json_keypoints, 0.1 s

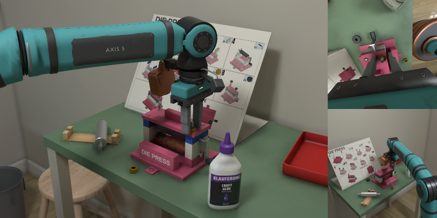R 566 -439 130, 0 0 -100, -97 26 0, 34. Camera -274 -767 578, 82 40 -41, 43 -90 -1
{"arm": {"points": [566.2, -439.2, 250.3, 592.4, -445.9, 130.3, 540.2, -431.9, 130.3]}}

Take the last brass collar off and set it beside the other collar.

{"arm": {"points": [565.6, -439.3, 248.2, 592.1, -446.2, 128.2, 539.9, -432.2, 128.1]}}
